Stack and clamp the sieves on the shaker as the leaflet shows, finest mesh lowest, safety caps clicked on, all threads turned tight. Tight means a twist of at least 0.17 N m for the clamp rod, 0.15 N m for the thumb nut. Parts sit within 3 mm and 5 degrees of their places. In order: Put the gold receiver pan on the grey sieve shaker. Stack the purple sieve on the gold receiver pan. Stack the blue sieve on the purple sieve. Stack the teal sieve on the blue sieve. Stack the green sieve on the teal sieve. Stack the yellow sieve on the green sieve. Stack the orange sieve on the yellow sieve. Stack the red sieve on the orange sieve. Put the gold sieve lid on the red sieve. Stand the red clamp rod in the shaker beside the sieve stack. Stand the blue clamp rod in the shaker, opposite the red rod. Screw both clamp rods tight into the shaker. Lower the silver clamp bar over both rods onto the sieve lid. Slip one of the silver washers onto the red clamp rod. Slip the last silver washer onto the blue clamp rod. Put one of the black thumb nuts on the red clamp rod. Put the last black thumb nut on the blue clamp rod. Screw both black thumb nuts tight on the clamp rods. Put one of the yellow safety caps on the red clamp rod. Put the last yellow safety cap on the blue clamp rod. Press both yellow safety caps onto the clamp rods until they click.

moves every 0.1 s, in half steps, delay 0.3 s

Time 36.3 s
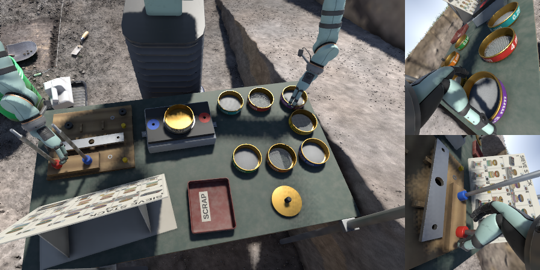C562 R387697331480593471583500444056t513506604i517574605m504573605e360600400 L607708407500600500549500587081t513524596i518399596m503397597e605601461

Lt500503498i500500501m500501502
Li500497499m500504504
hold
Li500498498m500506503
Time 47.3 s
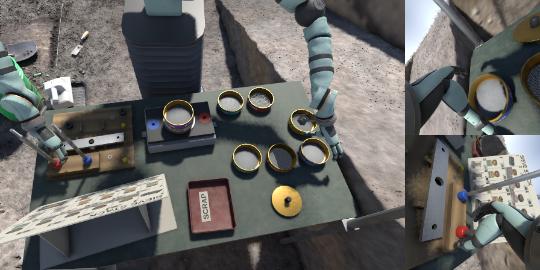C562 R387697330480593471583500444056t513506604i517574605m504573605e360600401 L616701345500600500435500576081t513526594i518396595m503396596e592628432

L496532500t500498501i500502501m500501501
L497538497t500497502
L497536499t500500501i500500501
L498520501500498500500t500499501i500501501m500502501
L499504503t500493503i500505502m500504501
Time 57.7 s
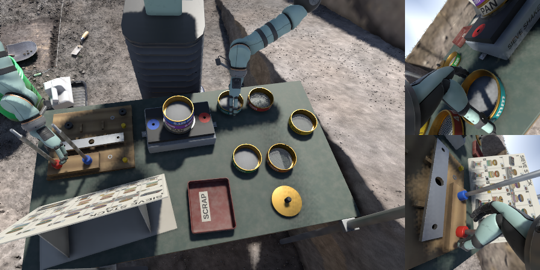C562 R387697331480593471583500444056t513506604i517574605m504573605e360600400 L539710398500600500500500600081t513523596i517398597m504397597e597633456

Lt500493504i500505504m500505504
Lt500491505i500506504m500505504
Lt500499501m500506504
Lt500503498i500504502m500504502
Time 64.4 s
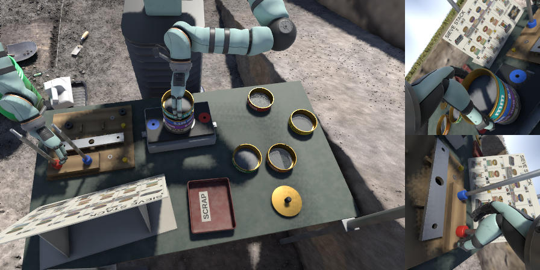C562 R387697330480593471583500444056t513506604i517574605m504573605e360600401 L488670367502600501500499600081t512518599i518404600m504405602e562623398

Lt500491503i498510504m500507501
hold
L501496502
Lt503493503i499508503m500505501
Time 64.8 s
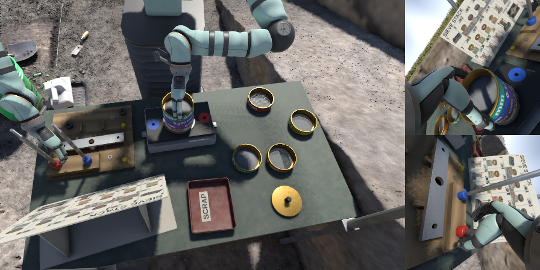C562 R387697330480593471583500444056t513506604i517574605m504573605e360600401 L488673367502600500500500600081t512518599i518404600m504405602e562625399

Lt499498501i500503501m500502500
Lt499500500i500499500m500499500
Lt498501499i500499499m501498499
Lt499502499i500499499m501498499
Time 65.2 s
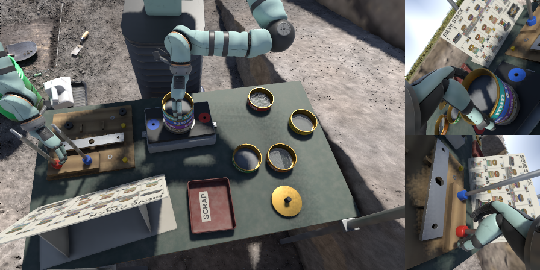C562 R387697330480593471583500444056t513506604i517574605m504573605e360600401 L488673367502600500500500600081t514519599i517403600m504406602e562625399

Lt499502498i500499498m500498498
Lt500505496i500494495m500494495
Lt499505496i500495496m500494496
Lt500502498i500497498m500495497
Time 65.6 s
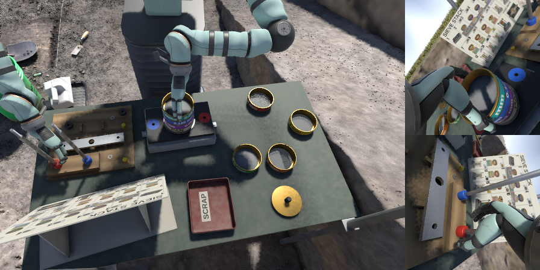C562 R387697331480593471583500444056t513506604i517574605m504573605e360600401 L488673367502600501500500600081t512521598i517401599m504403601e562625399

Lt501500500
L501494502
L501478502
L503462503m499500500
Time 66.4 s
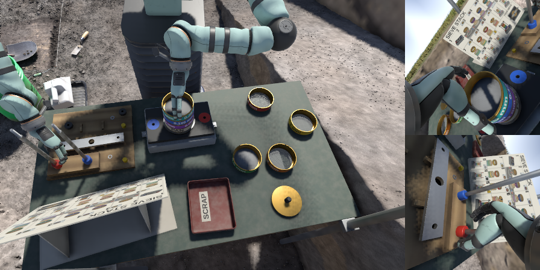C562 R387697330480593471583500444056t513506604i517574605m504573605e360600401 L488668367502600500500500600081t513525595i518397595m504397597e562623398

L578524465
L582534463
L584538462
L582540463499500503500
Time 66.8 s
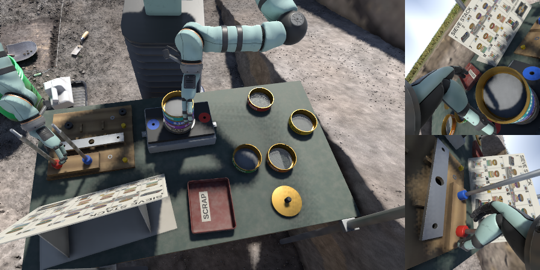C562 R387697330480593471583500444056t513506604i517574605m504573605e360600401 L498667362502600501500499600081t513525595i518397595m503396597e569620401

L582540463
L582538463
L582538463
L582540463e517496519
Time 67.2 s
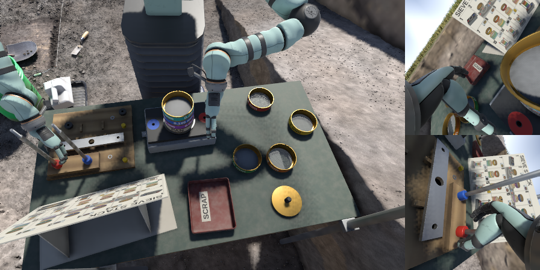C562 R387697331480593471583500444056t513506604i517574605m504573605e360600401 L517676354501600501500499600081t513525595i518397595m503396597e581620411

L580540464498498501500e512496512
L580540464
L575546466
L566550470t500501499i500499499m500500499
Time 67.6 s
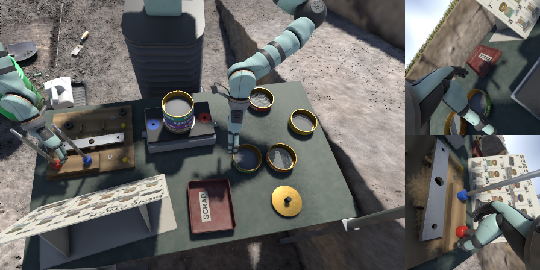C562 R387697331480593471583500444056t513506604i517574605m504573605e360600401 L535686345501600501500499600081t513525595i518397595m503396597e586620417

L544546481
L520536491
L506518498
L499504503500500500500
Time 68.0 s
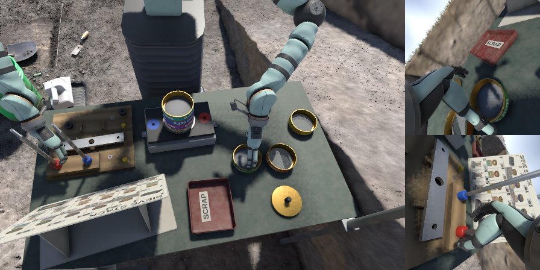C562 R387697330480593471583500444056t513506604i517574605m504573605e360600401 L550697338500600500499500600081t513525594i518396595m503396596e587622419

hold
hold
L501496502
hold
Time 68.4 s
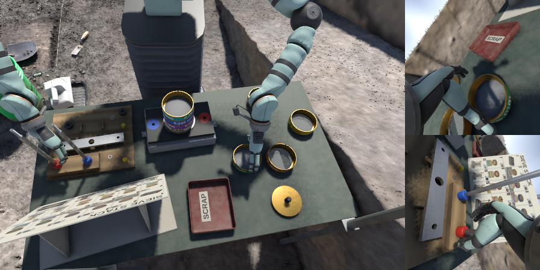C562 R387697331480593471583500444056t513506604i517574605m504573605e360600401 L552701337500600500499500600081t513526594i518396594m503396596e585624418

L500506500
L497524499t500496503i500503502m500502501
L497536499498500501500t500499501i500499500m500499500
L497540499t500497502i500502501m500501501
L498530501t500501500i500501501m500501501
L499512503t500498501i500503502
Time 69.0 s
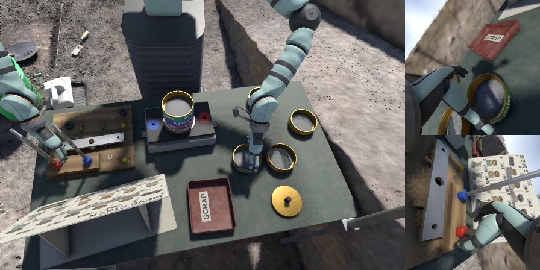C562 R387697331480593471583500444056t513506604i517574605m504573605e360600401 L551703337500600501499499600081t513525595i518396595m503396596e584626418

Lt500495503i500504503m500502501
Lt500500499i501500500m500500501
Lt500502499i500504503m500505504
Lt500503498i500504503
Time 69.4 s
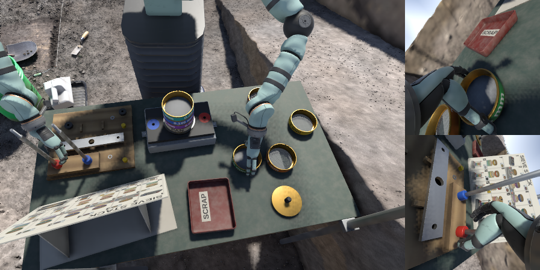C562 R387697330480593471583500444056t513506604i517574605m504573605e360600401 L551710336500600500499500600081t513524596i517398596m503397597e582630418

Li500505504m500506504
Li500501500m500506503
Lt500498501i500504501m500501500
Lt500494503i500506502m500501499
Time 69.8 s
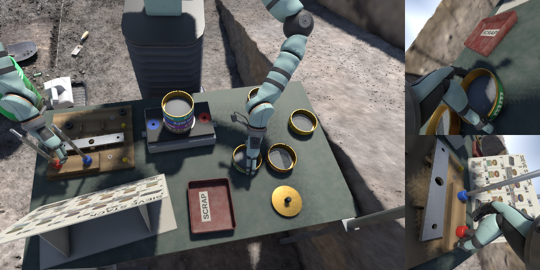C562 R387697331480593471583500444056t513506604i517574605m504573605e360600401 L551710336500600500499500600081t513523596i518401598m503400599e582630418

Lt500494503
Lt500494503i500506503m500502501
Lt500495502i500508503m500503501
Lt499495502i499510504m500504502
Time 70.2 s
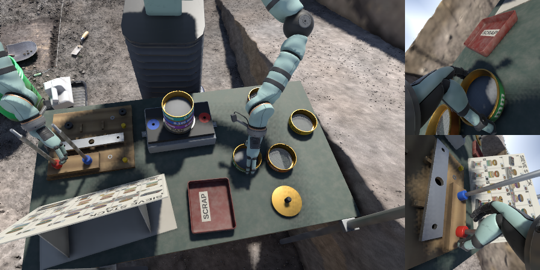C562 R387697331480593471583500444056t513506604i517574605m504573605e360600401 L551710336500600500499500600081t513521597i518405600m503405601e582630418

Lt499495502i499511504m500505501
Lt499494502i499512504
L501494502
L501474502t499492503i500513504m501505501
L498448501
L495424504t499490503i499514504m500506501
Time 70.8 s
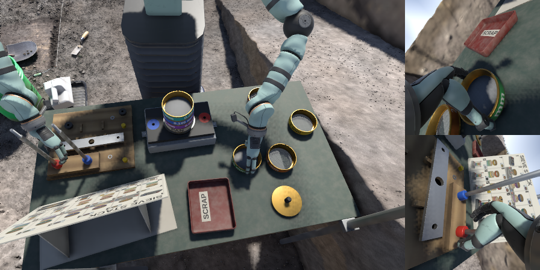C562 R387697331480593471583500444056t513506604i517574605m504573605e360600401 L551710336500600500499500600081t513519599i518404601m503405602e582630418

L489406509e526446500
L479398513e523442499
L472402516e517448499
L461408521
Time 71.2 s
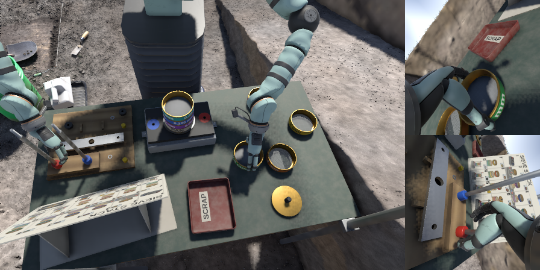C562 R387697330480593471583500444056t513506604i517574605m504573605e360600401 L551700336500600500499500600081t513519599i518405601m504406602e585625419

L448414526
L440424532
L431434536t499492503m501507502
L423444539
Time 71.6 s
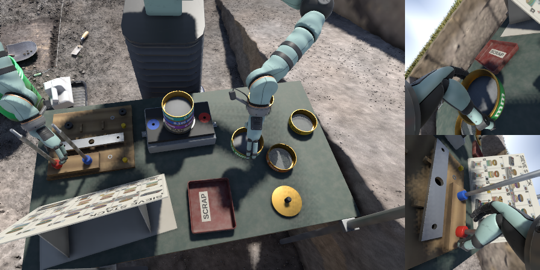C562 R387697330480593471583500444056t513506604i517574605m504573605e360600401 L545680340500600499499501600081t513518599i518405601m503406602e590614419

L416454542
L414464543
L412472544
L411480546e455504454
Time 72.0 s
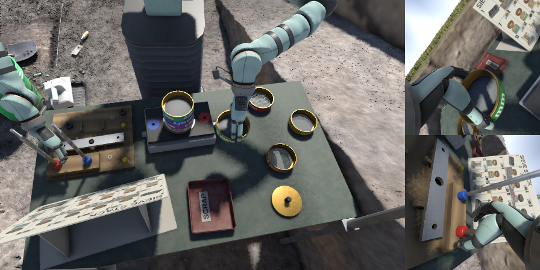C562 R387697331480593471583500444056t513506604i517574605m504573605e360600401 L530666347500600499499501600081t513519599i518406601m503406602e588609416

L411486546e444502450
L411490546
L413492546t498492502m500506501
L426492540
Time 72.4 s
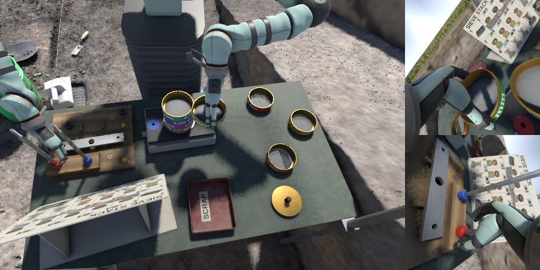C562 R387697330480593471583500444056t513506604i517574605m504573605e360600401 L511660356500600499499501600081t513519599i518406601m503406603e580610407

L443492530
L470494517
L492496508501500502500i500514504
hold
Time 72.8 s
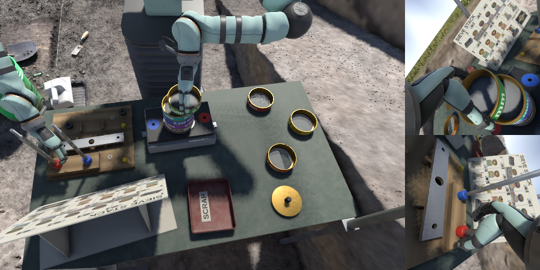C562 R387697330480593471583500444056t513506604i517574605m504573605e360600401 L492659365500600499499501600081t513519599i518406601m503406603e567611397

hold
L503510501
L503524501
L503526503
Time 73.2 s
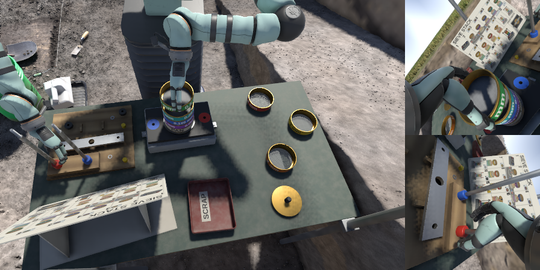C562 R387697330480593471583500444056t513506604i517574605m504573605e360600401 L488659367500600500499500600081t513519599i518406601m503406603e563611395

L502520504t499493502i499515504
L502516504
L501512502
L501506502
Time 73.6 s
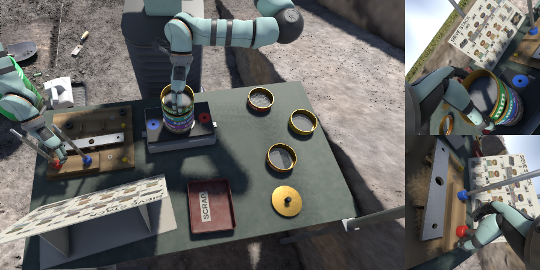C562 R387697330480593471583500444056t513506604i517574605m504573605e360600401 L488663367500600500499500600081t513519599i518406601m503406603e563614396

hold
hold
Lt500496502i499507503m500503501
Lt499500500i500500501m500500501
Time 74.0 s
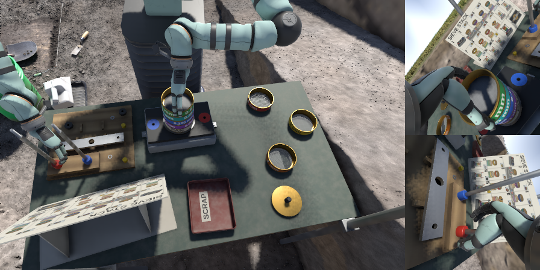C562 R387697331480593471583500444056t513506604i517574605m504573605e360600401 L488666367500600500499500600081t513519599i518406601m503406603e563617396

Lt500501499i500499499m500499499
Lt499501499i500500499m500499499
Lt498502499i500500499m500498498
Lt499503498i500498498m500498498
Lt498505497i500494496m500493495
Lt501505497i500494496
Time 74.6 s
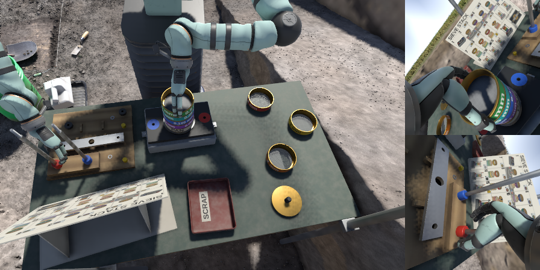C562 R387697331480593471583500444056t513506604i517574605m504573605e360600401 L488666367500600500499500600081t513520598i518403600m503404602e563617397

Lt501502499i500496498
Lt501499500
L503486501
L503468501i499500500
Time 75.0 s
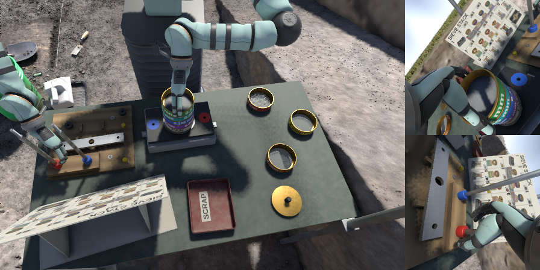C562 R387697330480593471583500444056t513506604i517574605m504573605e360600401 L488666367500600500499500600081t511525595i518398596m503398597e563617397

L510466504
L524480505
L549498508
L577514508
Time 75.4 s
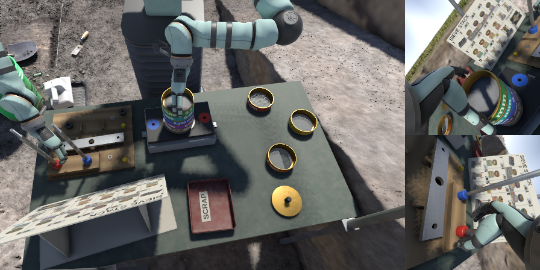C562 R387697330480593471583500444056t513506604i517574605m504573605e360600401 L488663367500600500499500600081t512525595i518397595m503396596e563615396

L597522509
L604526510
L602530511
L602530509
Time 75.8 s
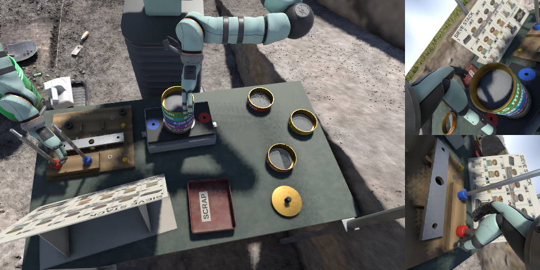C562 R387697330480593471583500444056t513506604i517574605m504573605e360600401 L496662368499600500499500600081t512525595i518397595m503396596e573613402

L602530509
L600532510e550468572
L600532510e539464566
L602532509
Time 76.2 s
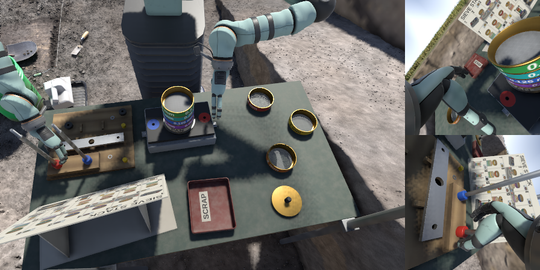C562 R387697331480593471583500444056t513506604i517574605m504573605e360600401 L521670370499600500499500600081t512525595i517397595m503396596e590611419

L602532509
L601532512
L600530510t500501500m500499500
L600532510
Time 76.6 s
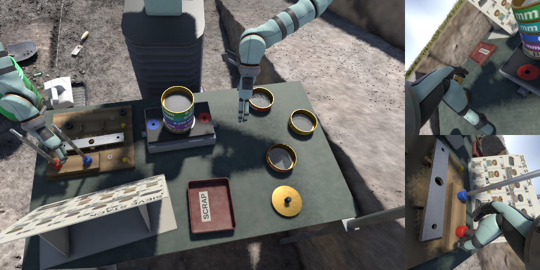C562 R387697330480593471583500444056t513506604i517574605m504573605e360600401 L540676371499600500499500600081t512525595i517397595m503396596e600604435

L600532510
L599532508
L599530508
L600530510
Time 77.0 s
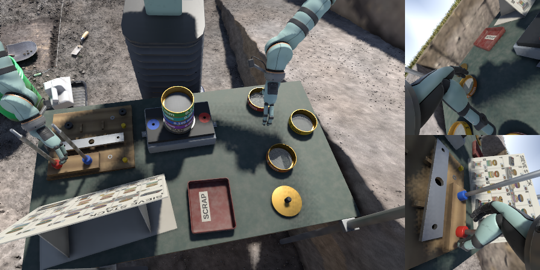C562 R387697331480593471583500444056t513506604i517574605m504573605e360600401 L566685374500600500499500600081t512525595i517397595m503396596e603598445

L598532511
L598532511
L593528509t500500499i500499499m500500499
L583524506
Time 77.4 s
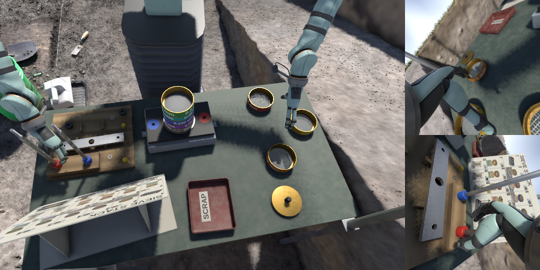C562 R387697331480593471583500444056t513506604i517574605m504573605e360600400 L588693375499600500499500600081t512525595i517397595m503396596e604597449

L556514504
L525502502
L503498503501500497500
hold
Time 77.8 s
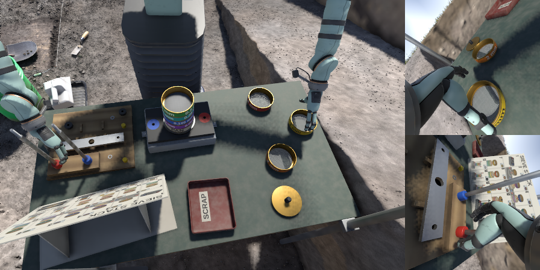C562 R387697331480593471583500444056t513506604i517574605m504573605e360600400 L608700377499600500499500600081t512526594i518396595m503396596e603599446

hold
L496516500
L493536499t500498501i500503501m500501500
L494542500t500500501i500502502m500501502
